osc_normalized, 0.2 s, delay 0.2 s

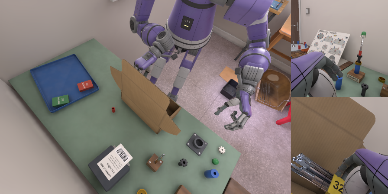R 356 -85 133, 41 -8 -91, 84 -35 40, 35, tips 15 20 124, 23 70 125, 6 70 125, -10 43 57. L 379 320 174, 58 -41 -71, -74 -63 -24, 54, tips 15 -12 124, 24 -81 125, 7 -81 126, -10 -40 66. Base. Camera 754 92 686, -51 -16 -85, -46 88 11

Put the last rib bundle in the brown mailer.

[0.065, 0.198, -0.011, 0.036, 0.225, 0.039, 0.57, 0.000, 0.000, 0.000, 0.000, 0.000, 0.000, 0.000, 0.000, 0.000, 0.000, 0.000, 0.000, 0.000, 0.000, 0.000, 0.000, 0.000, 0.000, -0.12, 0.000, 0.000, 0.000, 0.000, 0.000, 0.000, 0.000, 0.000, 0.000, 0.000, 0.000, 0.000, 0.000, 0.000, 0.000]
